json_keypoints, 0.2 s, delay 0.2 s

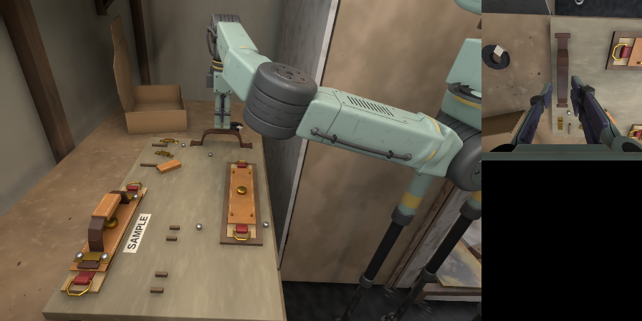R 612 -403 108, 0 0 -100, 16 99 0, 33. Base. Camera 716 332 436, -19 -82 -53, -98 19 6
{"arm": {"points": [611.6, -402.5, 228.3, 607.6, -428.8, 108.3, 616.2, -376.6, 108.3]}, "base": [0.0, 0.0, 0.000]}

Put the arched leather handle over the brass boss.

{"arm": {"points": [612.4, -400.4, 222.0, 608.5, -426.8, 102.1, 617.1, -374.7, 101.9]}}
